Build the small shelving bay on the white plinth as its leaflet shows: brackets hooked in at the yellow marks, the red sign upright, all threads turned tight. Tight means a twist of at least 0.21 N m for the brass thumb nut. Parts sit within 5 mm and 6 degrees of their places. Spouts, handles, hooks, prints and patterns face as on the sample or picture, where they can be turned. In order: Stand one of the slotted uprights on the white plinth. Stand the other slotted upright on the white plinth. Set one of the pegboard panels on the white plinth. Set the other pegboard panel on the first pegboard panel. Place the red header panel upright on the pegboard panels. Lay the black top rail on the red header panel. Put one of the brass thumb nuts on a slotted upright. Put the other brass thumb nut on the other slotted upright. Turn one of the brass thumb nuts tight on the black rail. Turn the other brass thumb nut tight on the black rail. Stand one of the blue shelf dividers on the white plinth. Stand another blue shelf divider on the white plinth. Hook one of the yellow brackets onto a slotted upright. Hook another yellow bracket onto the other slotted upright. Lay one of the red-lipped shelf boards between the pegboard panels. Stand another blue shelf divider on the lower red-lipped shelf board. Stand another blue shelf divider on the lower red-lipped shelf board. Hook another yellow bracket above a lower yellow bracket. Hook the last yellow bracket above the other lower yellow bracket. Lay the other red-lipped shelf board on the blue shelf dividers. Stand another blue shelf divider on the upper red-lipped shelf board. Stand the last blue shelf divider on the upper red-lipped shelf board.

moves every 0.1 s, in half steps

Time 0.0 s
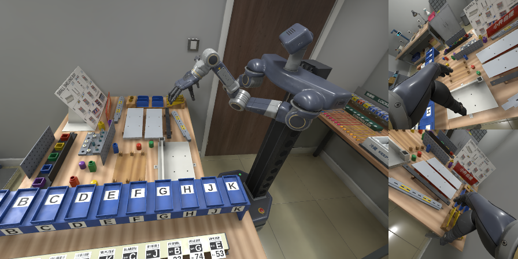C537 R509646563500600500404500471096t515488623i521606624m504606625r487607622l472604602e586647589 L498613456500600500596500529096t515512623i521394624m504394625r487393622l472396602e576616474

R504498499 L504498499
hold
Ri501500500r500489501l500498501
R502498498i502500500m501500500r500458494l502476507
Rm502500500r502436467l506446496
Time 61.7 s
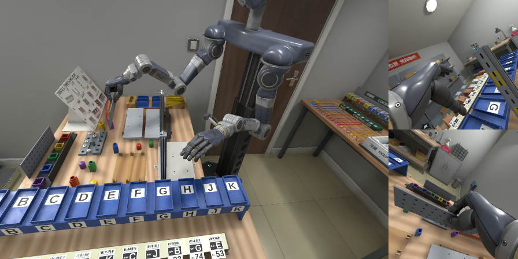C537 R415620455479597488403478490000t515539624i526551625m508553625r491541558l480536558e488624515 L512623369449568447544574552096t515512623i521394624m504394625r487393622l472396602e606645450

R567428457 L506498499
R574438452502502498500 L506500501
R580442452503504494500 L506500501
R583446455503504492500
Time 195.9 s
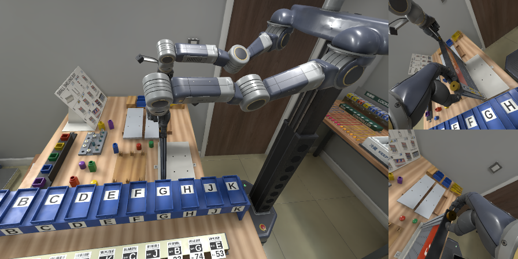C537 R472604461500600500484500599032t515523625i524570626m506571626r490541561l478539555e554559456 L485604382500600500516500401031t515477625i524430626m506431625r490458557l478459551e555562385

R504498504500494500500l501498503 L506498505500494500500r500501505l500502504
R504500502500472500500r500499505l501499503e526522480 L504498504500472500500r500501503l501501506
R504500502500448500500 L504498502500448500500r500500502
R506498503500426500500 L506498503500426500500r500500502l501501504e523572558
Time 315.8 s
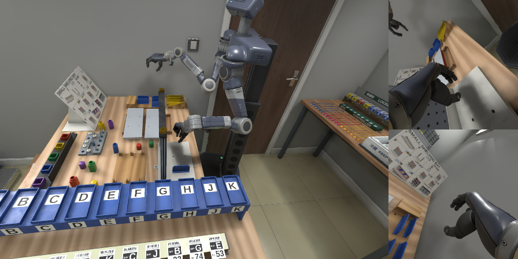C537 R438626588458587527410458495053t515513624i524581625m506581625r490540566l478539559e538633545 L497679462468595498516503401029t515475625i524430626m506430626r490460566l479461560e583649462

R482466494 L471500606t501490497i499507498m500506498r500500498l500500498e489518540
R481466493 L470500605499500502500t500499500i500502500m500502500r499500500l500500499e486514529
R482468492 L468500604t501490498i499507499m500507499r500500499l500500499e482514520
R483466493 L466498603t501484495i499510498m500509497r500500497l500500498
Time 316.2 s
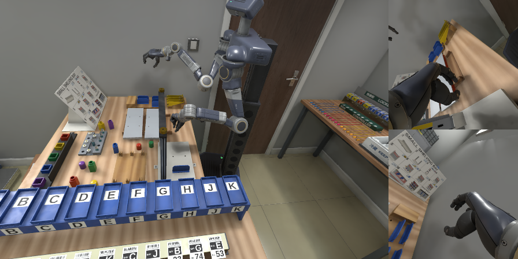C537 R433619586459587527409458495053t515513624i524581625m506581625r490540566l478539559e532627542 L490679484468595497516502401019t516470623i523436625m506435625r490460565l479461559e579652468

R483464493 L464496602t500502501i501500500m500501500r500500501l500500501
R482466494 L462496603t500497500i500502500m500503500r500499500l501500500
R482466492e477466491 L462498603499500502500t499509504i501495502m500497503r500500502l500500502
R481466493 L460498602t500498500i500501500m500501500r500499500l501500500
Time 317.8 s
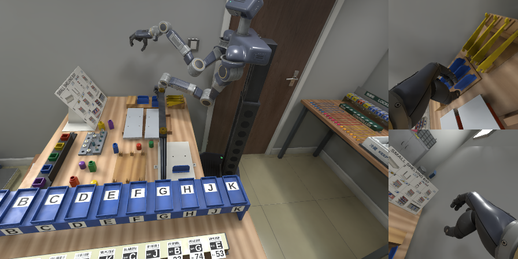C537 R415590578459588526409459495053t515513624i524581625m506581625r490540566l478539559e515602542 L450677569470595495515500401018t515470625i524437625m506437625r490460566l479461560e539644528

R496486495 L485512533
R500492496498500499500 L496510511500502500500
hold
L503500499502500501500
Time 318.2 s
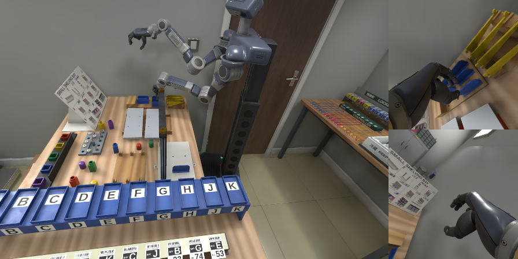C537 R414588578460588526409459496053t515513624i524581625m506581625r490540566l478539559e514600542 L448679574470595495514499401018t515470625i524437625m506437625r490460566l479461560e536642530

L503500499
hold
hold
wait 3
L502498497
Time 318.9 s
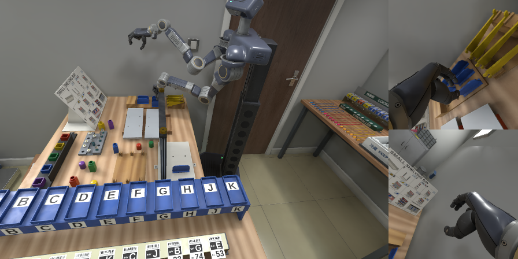C537 R414588578460588525409459496053t515513624i524581625m506581625r490540566l478539559e514600542 L448679574469595496515500401018t515470625i524437625m506437625r490460566l479461560e537642529

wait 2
L503500499
hold
L503508499
L505522499500498500500
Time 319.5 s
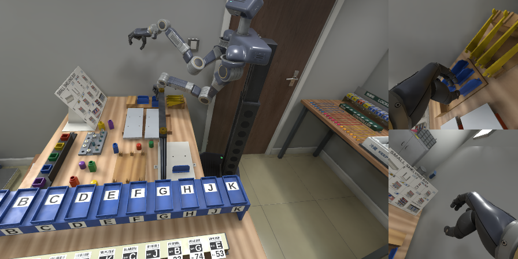C537 R414588578460588525409459496053t515513624i524581625m506581625r490540566l478539559e514600542 L448680573469595496515500401018t515470625i524437625m506437625r490460566l479461560e537642529

L504532498
L503532499
L503530499
L503526499
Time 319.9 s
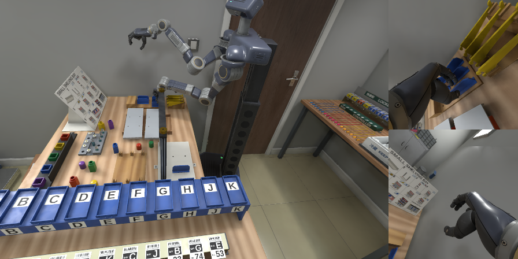C537 R414588578460588525409459496053t515513624i524581625m506581625r490540566l478539559e514600542 L448687573470595495515500401018t515470625i524437625m506437625r490460566l479461560e538644527

L503520499
hold
hold
hold
hold
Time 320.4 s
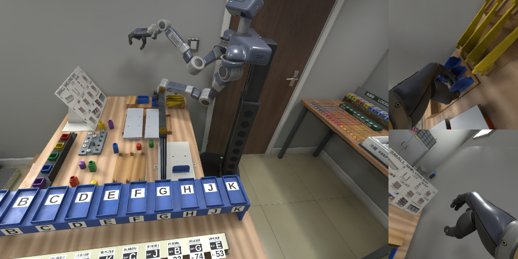C537 R414588578460588525409459496053t515513624i524581625m506581625r490540566l478539559e514600542 L448690573469595495515500401018t515470625i524437625m506437625r490460566l479461560e538644526

Lt500495500i500504500m500504500
Lt500494500i500505500m500505500
Lt500494500i500505500m500505500
Lt500495500i500506500m500506500
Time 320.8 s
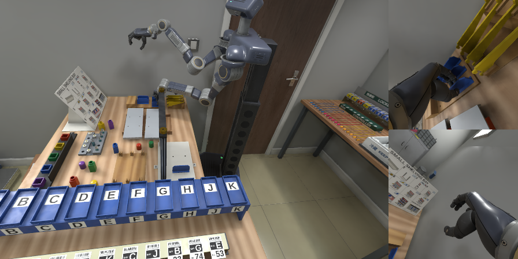C537 R414588578460588525409459496053t515513624i524581625m506581625r490540566l478539559e514600542 L448690573470595495515500401007t515464625i524442626m506442626r490460566l479461560e538644526

Lt500495500i500506500m500505500
Lt500495500i500506500m500506500
Lt500498500m500503500
Lt501489496i499505498m500505497r500500499l500500499
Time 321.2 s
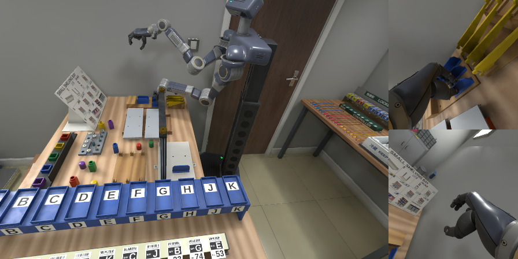C537 R414588578460588525409459496053t515513624i524581625m506581625r490540566l478539559e514600542 L448689573469595495515500401001t515462625i524446626m506446626r490460566l479461560e538644527

Lt502478490i497509495m499509494r500500497l501500497
Lt504471486i497513494m499513492
Li497513494r500500497
Li497514494r500500497l501500497
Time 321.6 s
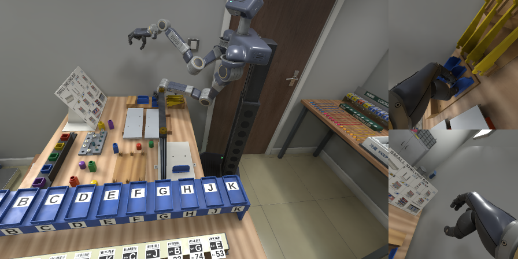C537 R414588578460588525409460496053t515513624i524581625m506581625r490540566l478539559e514600542 L448690573470595495515500401000t516460624i524446625m509446625r490460563l479461557e538644527

hold
Lt502473487r500500498l502502501
Lm496513493
hold
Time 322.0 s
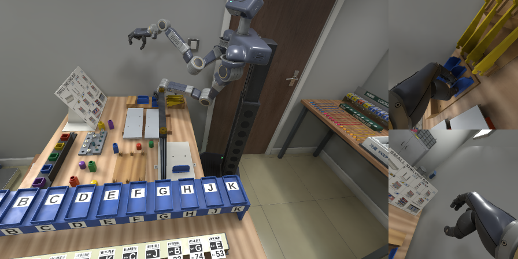C537 R414588578460588525409459496053t515513624i524581625m506581625r490540566l478539559e514600542 L448690573469595495515500401000t515459624i524446625m506446625r490460561l480463557e538644526

Ll501502502
Lt504474488l501501502
Lm502514492l502501502
hold
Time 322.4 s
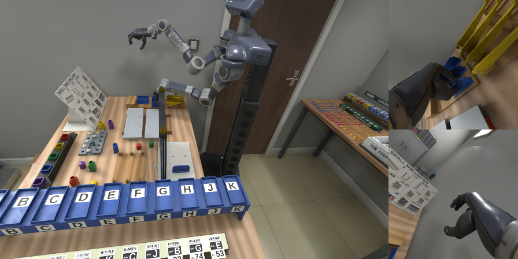C537 R414588578460588525409459496053t515513624i524581625m506581625r490540566l478539559e514600542 L448690573470595495515500401000t514460624i523446625m503447625r490460561l481464559e538644526

hold
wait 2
L503484499
L502470497
L507456481
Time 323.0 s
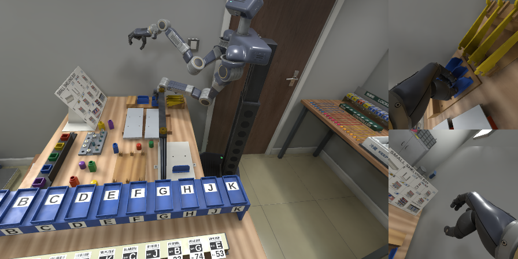C537 R414588578460588525409460496053t515513624i524581625m506581625r490540566l478539559e514600542 L448686573469595496515500401000t514460624i523446625m503447625r491460561l482464559e538644527

L514448460e507504500
L523450432e516512488
L529456413e518520473
L536464401e521526464
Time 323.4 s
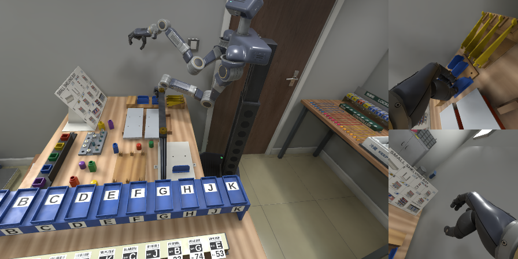C537 R414588578460588525409459496053t515513624i524581625m506581625r490540566l478539559e514600542 L453676560469595496515500401000t514460624i523446625m503447625r491460561l482464559e542647523

L544470400500498500500e525526461
L549476403
L554480406
L558486407
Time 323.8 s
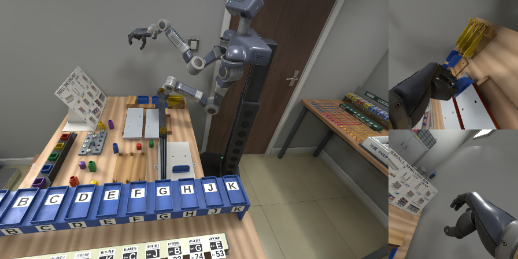C537 R414588578460588525409460496053t515513624i524581625m506581625r490540566l478539559e514600542 L463670538468595496516501401000t514460624i523446625m503447625r491460561l482464559e548653513

L561490406
L563496407
L565500408
L563504407
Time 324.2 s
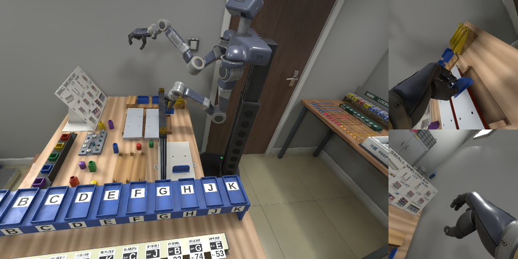C537 R414588578460588525409460496053t515513624i524581625m506581625r490540566l478539559e514600542 L476669518469595496516501401000t514460624i523446625m503447625r491460561l482464559e558658497

L561506406
L559510405500502500500e564490405
L557512406e565482415
L552514405e560478440
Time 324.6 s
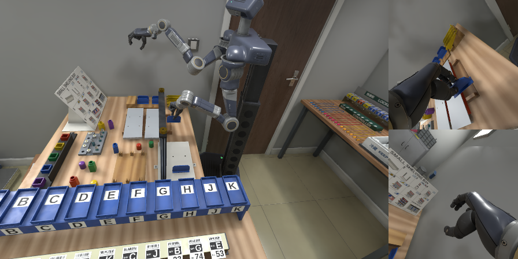C537 R414588577460588526409460496053t515513624i524581625m506581625r490540566l478539559e514600542 L488671497468595496515501401000t514460624i523446625m503447625r491460561l482464559e572656476

L548516405501500498500e550480464
L543518402
L537518399
L531518398498502499500
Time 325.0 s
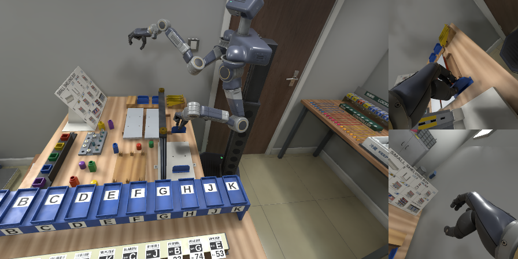C537 R414588577460588526409459496053t515513624i524581625m506581625r490540566l478539559e514600542 L497675475469595497515502401000t514460624i523446625m503447625r491460561l482464559e581652470

L525520397
L518520397
L513520397499500497500
L506516406
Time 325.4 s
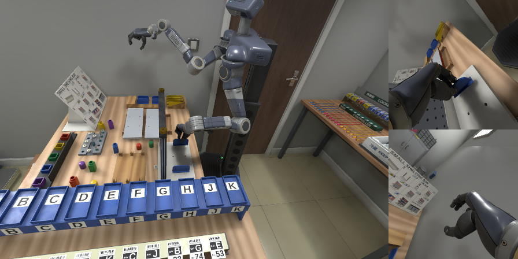C537 R414588577460588526409460496053t515513624i524581625m506581625r490540566l478539559e514600542 L501679452470595497514502401000t514460624i523446625m503447625r491460561l482464559e581649461

L502514420
L498516448
L495518476
L497512494
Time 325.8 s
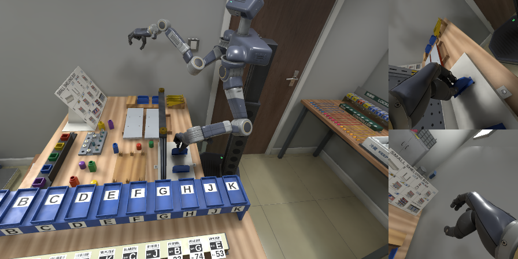C537 R414588577460588526409460495053t515513624i524581625m506581625r490540566l478539559e514600542 L501683440470595497514501401000t514460624i523446625m503447625r491460561l482464559e580645452

hold
hold
R503498502
hold
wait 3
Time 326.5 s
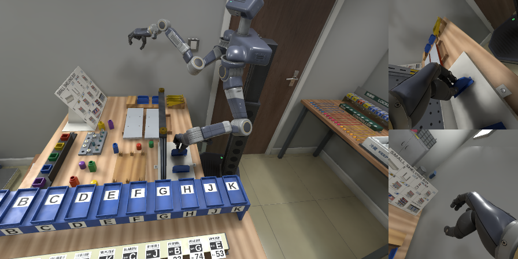C537 R414588577460588526409460496053t515513624i524581625m506581625r490540566l478539559e514600542 L500684440470595497514501401000t514460624i523446625m503447625r491460561l482464559e580645452

L501498505500502500500
hold
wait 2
L503500502
L503502502501502498500
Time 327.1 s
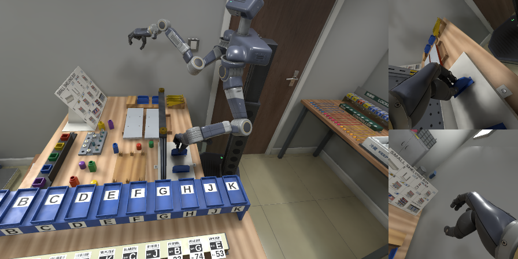C537 R414588577460588526409460496053t515513624i524581625m506581625r490540566l478539559e514600542 L500684440470595497513501401000t514460624i523446625m503447625r491460561l482464559e580645452

L501502503502504497500
L501502503500504496500
L502504501499504497500
L502506501501502498500
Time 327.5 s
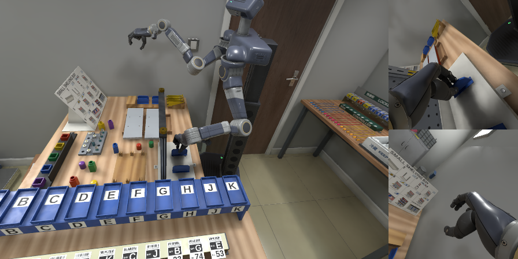C537 R414588577460588526409460496053t515513624i524581625m506581625r490540566l478539559e514600542 L500685440473596498510501401000t514460624i523446625m503447625r491460561l482464559e579644450

L502508501
L502508501500500500500
L502510504
L502510504
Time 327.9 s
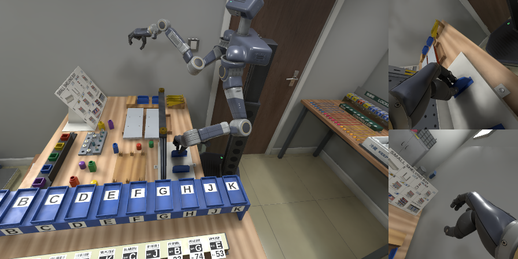C537 R414588577460588526409460496053t515513624i524581625m506581625r490540566l478539559e514600542 L500687440473596499510502401000t514460624i523446625m503447625r491460561l482464559e578644450

hold
hold
Rt500504500i500496500m500496500 L502502501t503480492i498510496m502510495l500501501
Rt500512500i500488500m500488500 Lt501493498i499504499m501504499
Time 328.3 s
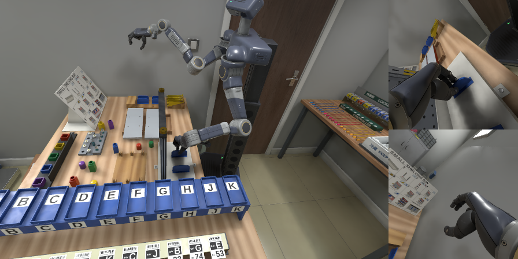C537 R414588578460588526409459496051t515514624i524580625m506580625r490540566l478539559e514600542 L500688440473596499510502401000t514460624i523446625m503447625r491460561l481465559e578644450

Rm500488500 Lt500501500i500499500m500499500l500499500
Rt500511500i500489500m500488500 Lt500502500i500498500m499498500l500499499
Rt500509500i500496500m500495500 Lt500503500i500496500m499496500
Rt500503500i500496500m500495500 Lt500503500i500496500m499496500l501500500
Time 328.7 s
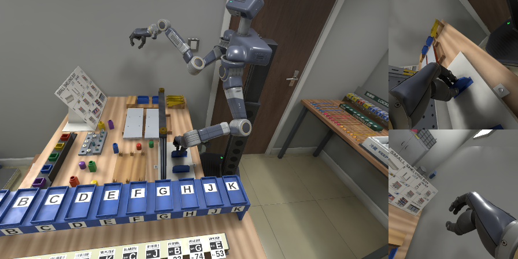C537 R414588578460588526409460496024t515527624i524567625m506566625r490540566l478539559e514600542 L500688440473596499510502401003t514463624i524444626m503445625r490460561l480464559e578644450

Rt500504500i500496500 Lt500507500i500493500m501493500r500500502l500499500
Rt500503499i500498500m500497499 Lt501506500m502494500l500498501
Rt501512497i499495499m500494498r500500498l501500499 Lm503495500r500501503l499498502
Rt500502500i500499500m500499500r499500500l501500500 Lr500500502l499498501
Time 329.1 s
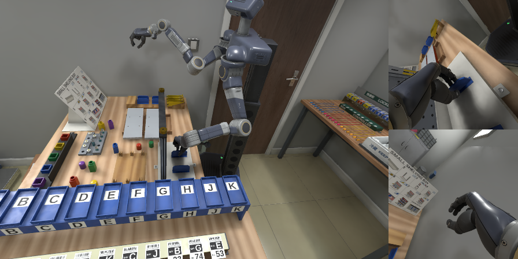C537 R414588578460588526409460496015t515533624i523563625m506562625r490540566l479539559e514600542 L500688440473596499510502401017t515469624i524437626m504438625r491460563l480463559e578644450

Rt501507498i500496499m500496499r500500498l500500499 Lm502499500r500500502
Rt499495502i501501501m500503501r500500501l500500501 Lr500500502
L503494502l500499500
L507478504
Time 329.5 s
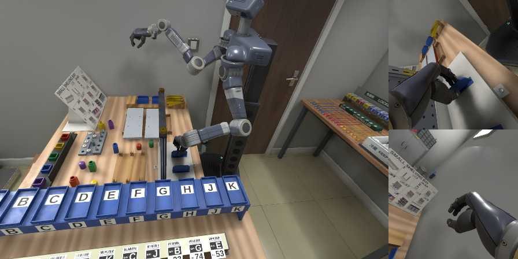C537 R414588577460588526409460496015t515532624i524563625m506562625r490540566l479539559e514600542 L501687440473596499510502401018t515470624i524437626m506437625r491460565l479461560e579644450

R505500503 L510460503
R510504506496502502500 L511446504
R519514511494506503500 L509440508499498502500e517480478
R539530520486514504500e528526484 L504442514498496503500e517482482
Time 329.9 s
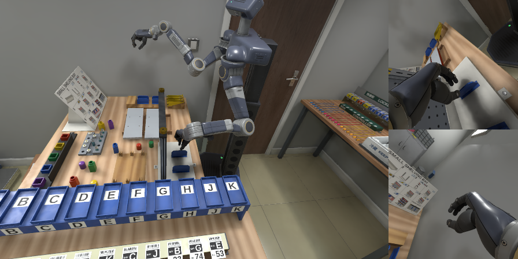C537 R417591579459588524409458500017t515531625i524563626m506563625r490540566l479539559e515602541 L502676441473596498511501401018t515470624i524437626m506437625r491460565l479461560e581642448

R558546527478522506500 L500450516498494503500
R566556529474526506500 L497458517497494505500
R566558526473526503500 L495464516497494505500
R563556523474526501500 L494468515497492505500
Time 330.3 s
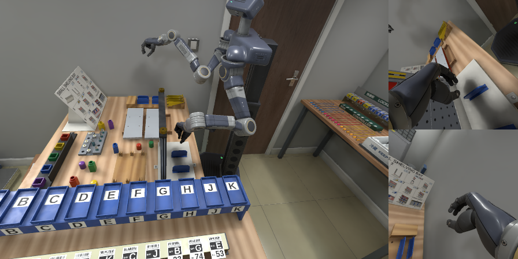C537 R431603584459590514413457525017t515531625i524563626m506563625r490540566l479539559e525611537 L501667444470595495516499401018t515470624i524437626m506437625r491460565l479461560e583641448

R561556519477528500500e551532483 L495472513497492505500
R560554516477530500500e551528483 L497478510497494505500
R560552516477530500500e552528486 L498482508497494505500
R557552517478530499500 L498484508497494505500
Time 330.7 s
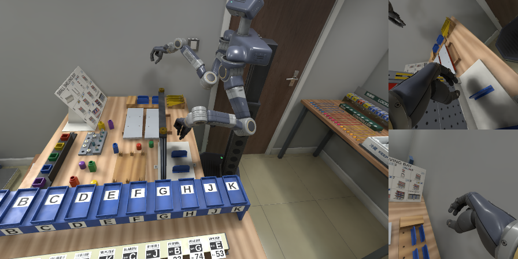C537 R443615587461592506422463551017t515531625i524563626m506563625r490540566l479539559e537618534 L500662446467594491521498402018t515470624i524437626m506437625r491460565l479461560e583642449

R555550518478530499500 L498486508497494505500
R553550517479530500500 L498490508497494505500
R551548516479530500500 L496490507497494505500
R550548517479530500500 L497492505498494503500
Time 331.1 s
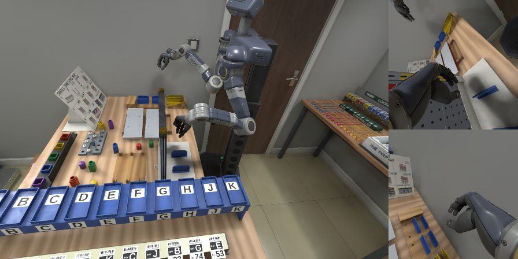C537 R455626590461592500437473572017t515531625i524563626m506563625r490540566l479539559e547624533 L498660447464592487526497403018t515470624i524437626m506437625r491460565l479461560e584643451

R550546522480532498500e536506493 L498494503498496503500
R549546523480532498500e532502493 L500496504497496505500
R547544522480532498500 L500498504497494505500
R545544526482532499500 L498498503498494503500
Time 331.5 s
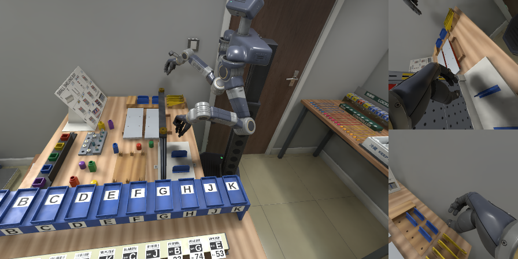C537 R465636594461592496456485589017t515531625i524563626m506563625r490540566l479539559e554625532 L498660447462591484530496405018t515470624i524437626m506437625r491460565l479461560e585644454

R543544529482532499500 L498498503498496503500
R544542532484532500500 L498500503498496503500
R539540532484532500500 L498500503498494503500
R531540527488526500500 L501498503498496503500
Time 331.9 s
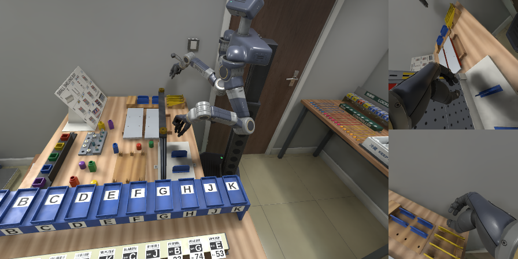C537 R473645601460591494479497598017t515531625i524563626m506563625r490540566l479539559e558627532 L497660448460590481533495406018t515470624i524437626m506437625r491460565l479461560e585645456

R523540520491518499500 L502498501498498503500
R514540512
R506538506498504499500e511508504
R503538502e513508505
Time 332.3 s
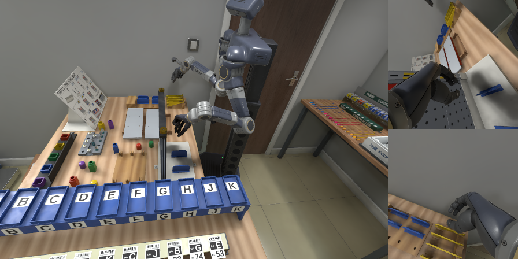C537 R475654603460591494485500599017t515531625i524563626m506563625r490540566l479539559e560629534 L497660448459589481534495406018t515470624i524437626m506437625r491460565l479461560e585646457

R503538502e515510506
R503540502
R502540501
R501538503
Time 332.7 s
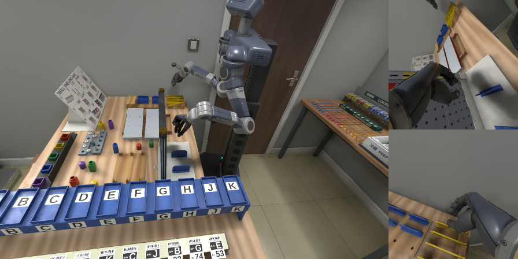C537 R475663603460591494485499599017t515531625i524563626m506563625r490540566l479539559e564631535 L497660447459589481534495406018t515470624i524437626m506437625r491460565l479461560e585646457

R502538501
R502538501
R503538502
R503538502
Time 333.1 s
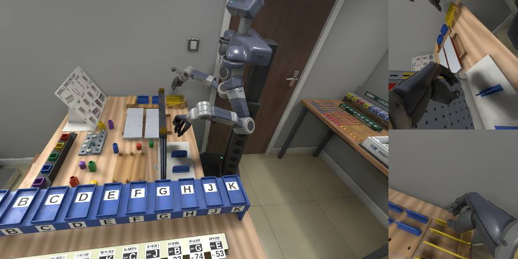C537 R475671603460591494485499599017t515531625i524563626m506563625r490540566l479539559e566634538 L497660447459589481534495406018t515470624i524437626m506437625r491460565l479461560e585646457

R502538501
R502536501
R502532501
R502518501
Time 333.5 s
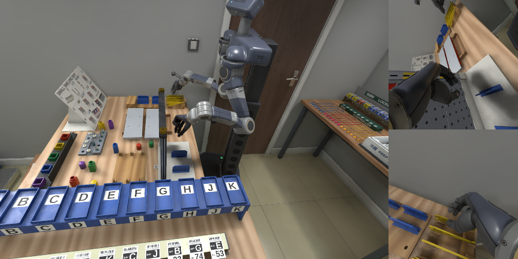C537 R475679603460591494485500599017t515531625i524563626m506563625r490540566l479539559e568636539 L497660447459589481534495406018t515470624i524437626m506437625r491460565l479461560e585646457

hold
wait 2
R502500504
R501508505
R500524507
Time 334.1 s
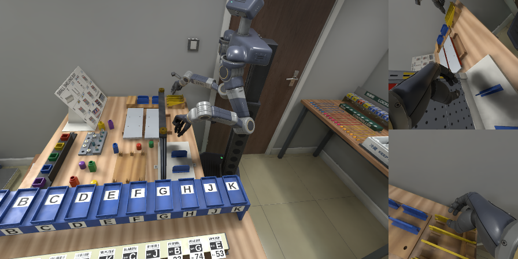C537 R475680603460591494485500599017t515531625i524563626m506563625r490540566l479539559e568636540 L497660447459589481534495406018t515470624i524437626m506437625r491460565l479461560e585646457

R499532509
R500532507
R501530503499502502500
R502528501
